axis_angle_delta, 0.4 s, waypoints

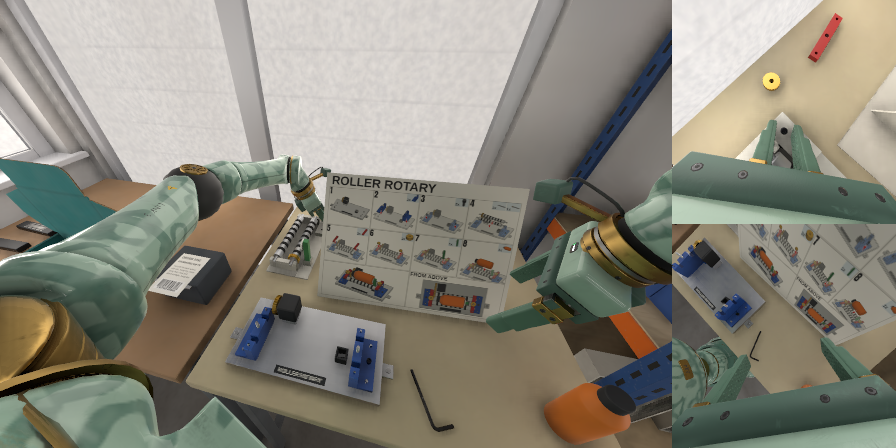R 447 -58 223, 9 35 -93, 98 -21 1, 98. L 658 412 34, 33 -29 -90, -63 -77 1, 22. Base. Head 32 39. Camera 148 46 513, 66 42 -63, 53 -85 0

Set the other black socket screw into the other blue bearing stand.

right position: 0.0 0.0 0.0
left position: 0.0 0.0 -0.1; gripper: 0.0
base: 0.0 0.0 0.0
